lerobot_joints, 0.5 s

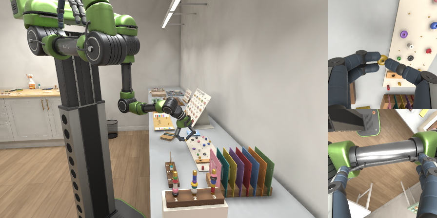R joints -2 78 129 -2 113 1, 267 -211 1560, 0 0 -100, 100 0 0, 126, tips 0 -75 146, 12 74 147, -12 74 147. L joints 2 -10 113 -31 -69 -135, 460 293 953, 7 7 -100, 71 70 9, 7, tips 0 12 130, 12 -11 130, -12 -12 131. Torso joints 762. Base. Camera 983 -590 1437, -59 76 -27, 79 61 -1
{"right_j1.pos": -2.1, "right_j2.pos": 77.7, "right_j3.pos": 129.0, "right_j4.pos": -1.5, "right_j5.pos": 113.3, "right_j6.pos": 1.0, "right_grip.pos": 100, "right_thumb_x.pos": 0.0, "right_thumb_y.pos": -74.8, "right_thumb_z.pos": 145.6, "right_index_x.pos": 11.5, "right_index_y.pos": 73.6, "right_index_z.pos": 146.7, "right_middle_x.pos": -11.5, "right_middle_y.pos": 73.6, "right_middle_z.pos": 146.7, "left_j1.pos": 1.6, "left_j2.pos": -10.2, "left_j3.pos": 113.3, "left_j4.pos": -31.0, "left_j5.pos": -69.5, "left_j6.pos": -135.0, "left_grip.pos": 6, "left_thumb_x.pos": 0.0, "left_thumb_y.pos": 12.5, "left_thumb_z.pos": 129.6, "left_index_x.pos": 11.5, "left_index_y.pos": -11.3, "left_index_z.pos": 130.5, "left_middle_x.pos": -11.5, "left_middle_y.pos": -12.2, "left_middle_z.pos": 130.7, "t1.pos": 762.0, "forward.pos": 0.0, "left.pos": 0.0, "turn_left.pos": 0.0}

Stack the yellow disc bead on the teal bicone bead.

{"right_j1.pos": -2.1, "right_j2.pos": 77.7, "right_j3.pos": 129.0, "right_j4.pos": -1.5, "right_j5.pos": 113.3, "right_j6.pos": 1.0, "right_grip.pos": 100, "right_thumb_x.pos": 0.0, "right_thumb_y.pos": -74.8, "right_thumb_z.pos": 145.6, "right_index_x.pos": 11.5, "right_index_y.pos": 73.6, "right_index_z.pos": 146.8, "right_middle_x.pos": -11.5, "right_middle_y.pos": 73.6, "right_middle_z.pos": 146.8, "left_j1.pos": -18.3, "left_j2.pos": -1.8, "left_j3.pos": 112.4, "left_j4.pos": -37.8, "left_j5.pos": -85.2, "left_j6.pos": -125.2, "left_grip.pos": 3, "left_thumb_x.pos": 0.0, "left_thumb_y.pos": 10.6, "left_thumb_z.pos": 128.7, "left_index_x.pos": 11.5, "left_index_y.pos": -10.3, "left_index_z.pos": 130.0, "left_middle_x.pos": -11.5, "left_middle_y.pos": -10.8, "left_middle_z.pos": 130.0, "t1.pos": 762.0, "forward.pos": -0.1, "left.pos": -0.3, "turn_left.pos": 0.0}
